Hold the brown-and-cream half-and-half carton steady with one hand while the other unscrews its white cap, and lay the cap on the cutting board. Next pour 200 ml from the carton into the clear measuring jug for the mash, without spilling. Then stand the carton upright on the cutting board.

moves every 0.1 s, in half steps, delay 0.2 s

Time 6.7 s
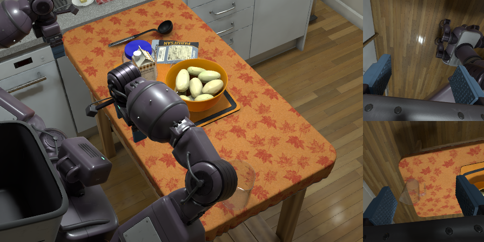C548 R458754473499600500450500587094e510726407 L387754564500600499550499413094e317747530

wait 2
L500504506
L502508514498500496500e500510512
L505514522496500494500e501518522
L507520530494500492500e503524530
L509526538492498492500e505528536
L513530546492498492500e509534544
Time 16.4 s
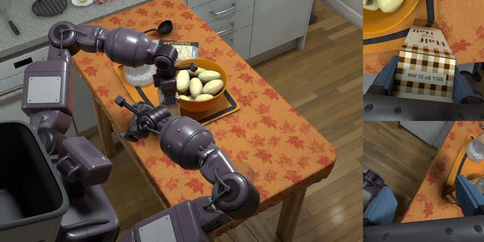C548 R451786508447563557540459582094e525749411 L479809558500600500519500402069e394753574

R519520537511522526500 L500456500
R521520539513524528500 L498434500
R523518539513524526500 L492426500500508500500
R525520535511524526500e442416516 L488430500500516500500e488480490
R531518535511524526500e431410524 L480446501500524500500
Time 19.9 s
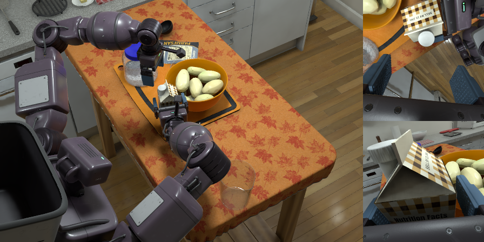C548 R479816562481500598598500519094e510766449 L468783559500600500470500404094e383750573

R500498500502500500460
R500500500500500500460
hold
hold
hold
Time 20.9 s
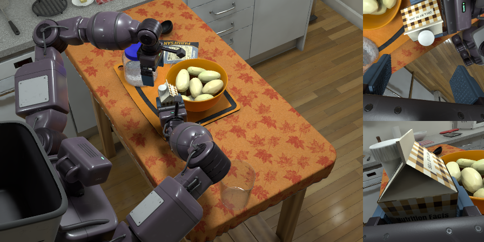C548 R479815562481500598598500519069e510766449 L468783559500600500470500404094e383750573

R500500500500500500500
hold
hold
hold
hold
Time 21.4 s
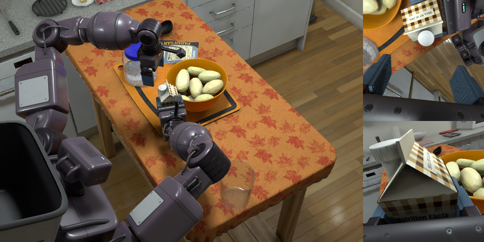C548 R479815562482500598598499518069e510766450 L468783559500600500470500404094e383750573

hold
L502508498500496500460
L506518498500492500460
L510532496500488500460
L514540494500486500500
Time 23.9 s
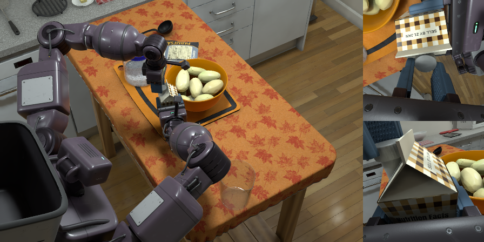C548 R479815562481500598598499519069e510766449 L471798557500600500483500401029e385753575

L500500496500472500500e500492496
L500500496500458500500
L500500494500444500500
L502500494500434500500
L504500494502426500500
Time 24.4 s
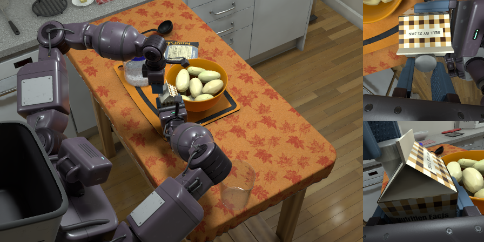C548 R479816562479500598598499521069e511766449 L470798556500600499508500400029e385752574

L504500492502422500500e502486494
L504500494500430500500
L502500496500444500500
L502500498500468500500
hold
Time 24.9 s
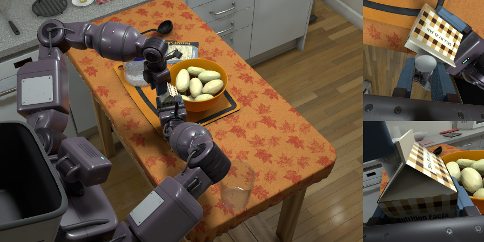C548 R479816562481500598598499519069e510766450 L471798554500600500563500422029e386750573

L500500500500498500500
hold
hold
L500500500500500500510
L500500500500500500507
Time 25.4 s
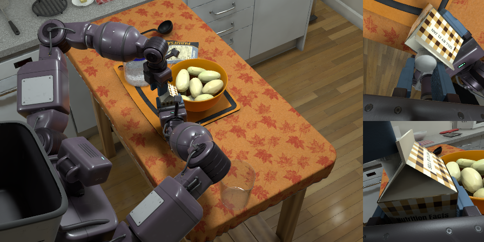C548 R479816562481500598598499519069e510766450 L471798554500600500567500426029e387750573

hold
hold
L498500502500518500500
L496500506500552500500
L494500510500582500500
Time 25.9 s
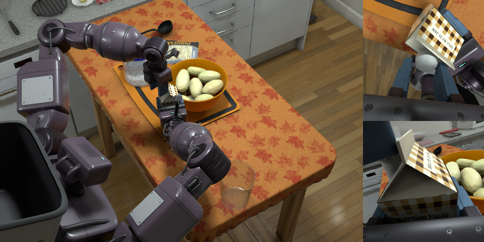C548 R479815562481500598598500519069e510766449 L471798554500600500564500423036e386750573

L496500510500600500500e494506502
L498500512500604502500e496504502
L500498510500600500500e502506502
L502500510500576500500e498508504
L500500504500540500500e500504502
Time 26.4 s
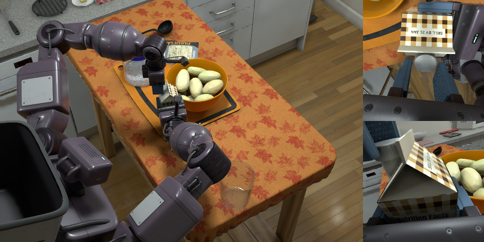C548 R479815562481500598598500519069e511766449 L471798557500600500488500401036e385753574

hold
L500500500500502500500
hold
hold
L500500498500500500483
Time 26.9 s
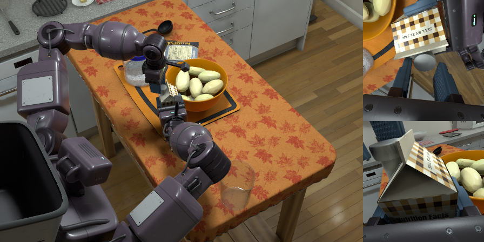C548 R479815562481500598598500519069e511766449 L471798558500600500470500405036e385753575

hold
hold
hold
L502500498500496500500
L500500496500468500500
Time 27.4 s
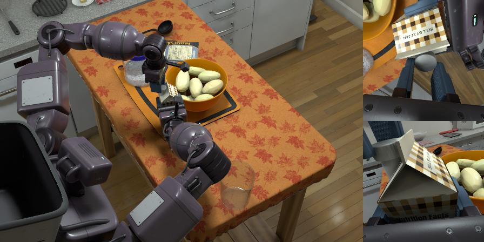C548 R479815562481500598598499519069e511766449 L470798558500600500470500404029e385753575

L500500492500436500500
L500500488500408500500e504492496
L504500488500396500500e504486494
L506500488500398500500e506486494
L506500492500406498500e506488494
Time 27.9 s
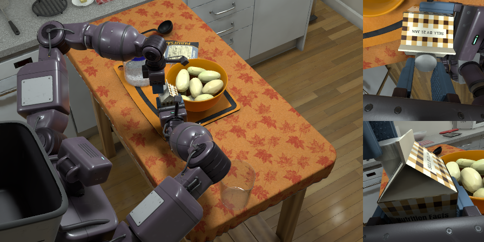C548 R479815562481500598598500519069e511766449 L471798556499600500527500404029e386752574

L504500494500438498500
L502500498500472500500
hold
hold
L500500502500500500510
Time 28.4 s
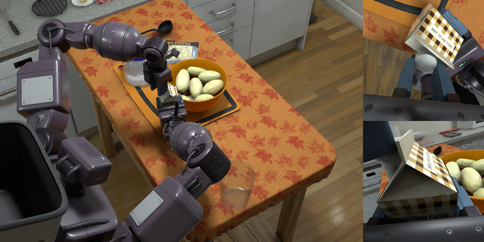C548 R479816562481500598598500519069e510766449 L471798554500600499567500426029e387750573

L500500502502500500507
hold
hold
hold
L500500500500500500500
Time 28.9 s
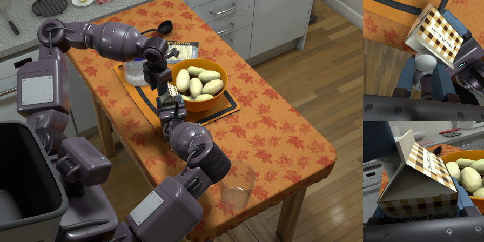C548 R479816562481500598598500519069e510766449 L471798554500600500567500426036e387750573

L500500500500502500500
L498500502500528500500
L496500506500562500500
L494500510500590502500
L496500512500602502500e494508504
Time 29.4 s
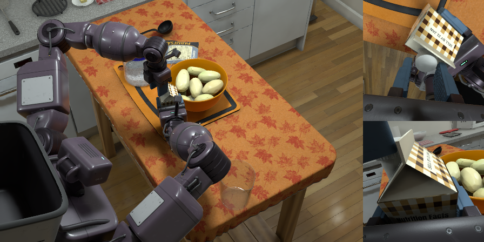C548 R479815562481500598598500519069e510766449 L471798555500600500551500414036e386751574

L500500512500602500500e500506502
L500500510500596500500e496504502
L500500508500566500500
L500500504500530500500
hold
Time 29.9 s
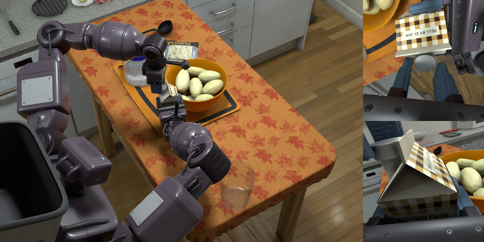C548 R479815562481500598598500519069e510766449 L471798558500600500474500404036e385753574

hold
hold
L500500500500500500483
hold
hold
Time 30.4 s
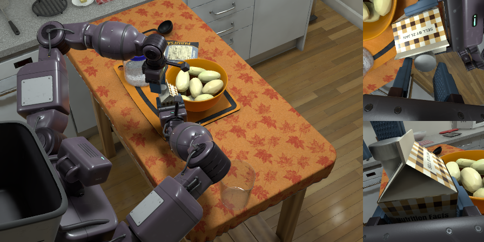C548 R479816562481500598598500519069e510766449 L471798558500600500471500404036e385753574

hold
L500500498500490500500
L500500494500460500500
L500500490500426500500
L502498488500404500500e504492496
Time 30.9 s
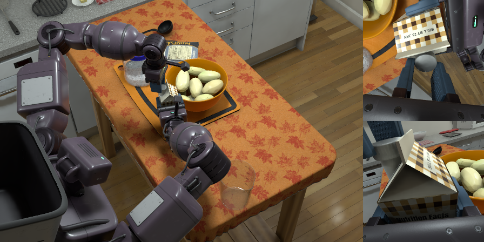C548 R479816562481500598598500519069e510766449 L470798558500600500481500402029e385753574

L504498488500396500500e502486494
L506498488500398500500e506486494
L506500492500414500500e504490496
L504500496500448498500
hold
